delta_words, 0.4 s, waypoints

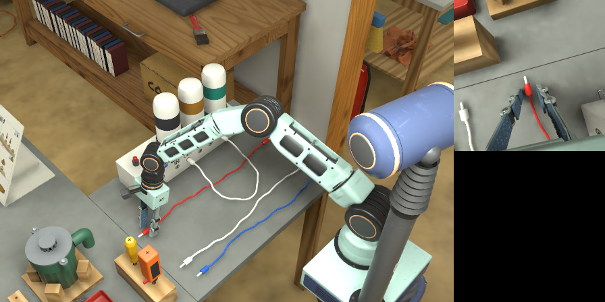R -250 1398 989, -15 98 -15, -70 0 72, 36. Base. Camera 1422, 0 73 68, 100 0 0

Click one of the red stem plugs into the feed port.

R down 2 tipaway 0 close 36 B500500500
